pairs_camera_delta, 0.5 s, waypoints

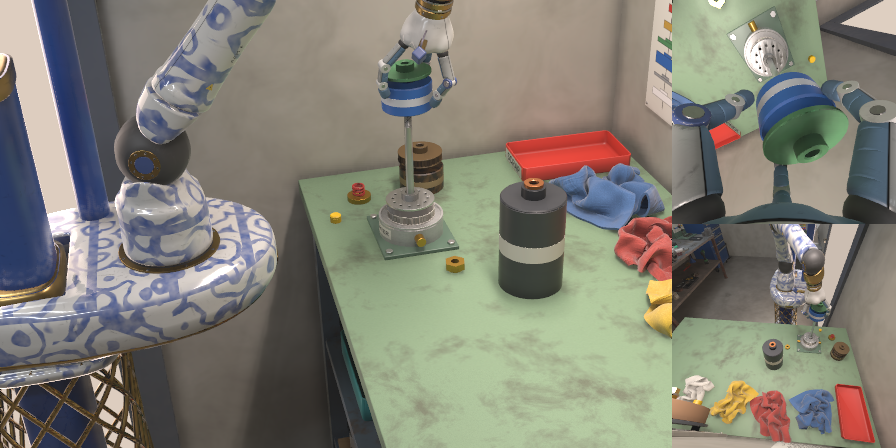R 136 -235 1670, -14 75 65, -71 -53 46, 86, tips 0 -44 146, 50 23 146, -50 22 147. Base. Camera 926, -7 -87 -49

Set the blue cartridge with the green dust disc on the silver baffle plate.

position x=+8 y=+97 z=+56 rotation rx=+2.0 ry=-1.2 rz=+1.8 grip=-15 thumb thumb_x=+0 thumb_y=+0 thumb_z=+0 index index_x=-14 index_y=-2 index_z=-1 middle middle_x=+14 middle_y=-2 middle_z=-1 | base forward=+0 left=+0 turn_left=+0.0
